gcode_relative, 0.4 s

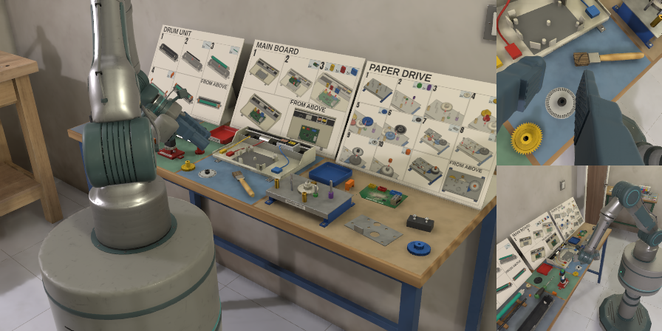R 493 47 99, 16 -71 -69, -97 -25 4, 35. Base. Camera -778 -559 741, 83 31 -46, 33 -94 -6

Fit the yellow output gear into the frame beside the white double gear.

G91 G1 X14.5 Y50.3 Z-31.0 A1.7 B-0.4 C10.4 S35.5
